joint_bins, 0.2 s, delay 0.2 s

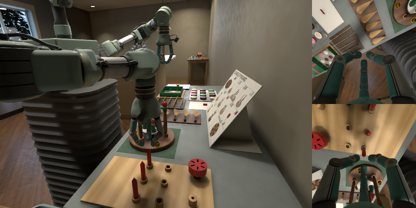R joints 92 46 -95 110 -123 104 51, 466 -227 117, -1 -1 -100, -94 34 0, 25, tips 0 -20 147, 17 11 146, -18 10 147. L joints 126 55 -103 108 -108 124 -80, 423 296 322, 0 0 -100, -1 -100 0, 14, tips 0 15 147, 13 -8 147, -13 -8 147. Torso joints 385. Base. Camera 614 -660 401, -24 91 -33, 97 24 -4

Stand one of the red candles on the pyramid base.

122 128 127 127 125 123 130 45 128 128 128 128 128 128 128 128 128 128 128 128 128 128 128 128 26 128 128 128 128 128 128 128 128 128 128 128 128 128
